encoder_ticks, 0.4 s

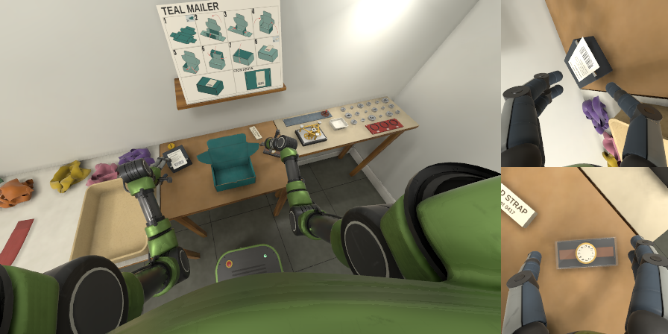R joints 6 13 83 31 -57 95, 680 -263 51, 43 -25 -87, -49 -87 0, 126, tips 0 -76 145, 12 74 147, -12 74 147. L joints 16 4 111 -3 -102 -39, 587 314 148, 75 -17 -64, -56 37 -74, 64, tips 0 41 146, 12 -40 147, -12 -40 147. Torso joints 661. Base. Camera 101 -13 851, 51 -10 -86, -19 -98 0
2116,2201,2987,2403,1394,3127,126,0,-76,145,12,74,147,-12,74,147,2224,2098,3314,2016,890,1604,64,0,41,146,12,-40,147,-12,-40,147,661,0,0,2048

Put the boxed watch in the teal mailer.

2115,2201,2987,2402,1395,3127,126,0,-75,145,12,74,147,-12,74,147,2225,2107,3304,2001,892,1577,64,0,41,146,12,-40,147,-12,-40,147,661,0,0,2048
